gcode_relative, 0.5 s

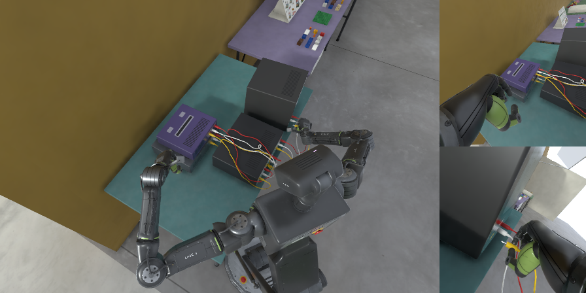R 548 -447 30, 39 -9 -92, 68 -65 35, 0, tips 19 35 106, 19 56 107, 7 45 62, -10 43 56, -22 42 51. L 382 336 418, -1 -42 -91, -100 1 0, 11, tips 18 -29 106, 17 -65 108, 6 -43 74, -10 -40 66, -21 -39 60. Base. Camera -138 370 1391, 47 -20 -86, -39 -92 0

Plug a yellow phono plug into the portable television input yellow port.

T1 G91 G1 X-18.4 Y-16.7 Z-0.6 A-0.1 B0.1 C0.4 S0.0
T2 G91 G1 X-0.5 Y-0.6 Z0.3 A0.0 B0.0 C0.0 S10.7
M100 (base) 0.1 0.1 -0.1
